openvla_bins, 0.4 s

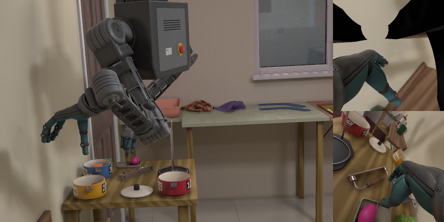R -174 199 2145, -7 98 18, -25 15 -96, 37, tips 15 11 124, 15 83 125, 6 43 74, -10 40 66. L -273 91 1251, -19 93 30, 89 30 -35, 96, tips 15 12 123, 21 -106 124, 4 -106 125, -12 -107 122. Base. Camera 671, -6 -98 -19

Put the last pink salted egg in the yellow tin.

138 131 167 130 134 137 99 128 128 128 128 128 128 128 128 128 128 128 128 128 128 128 128 128 128 255 128 128 128 128 128 128 128 128 128 128 128 128 128 128 128
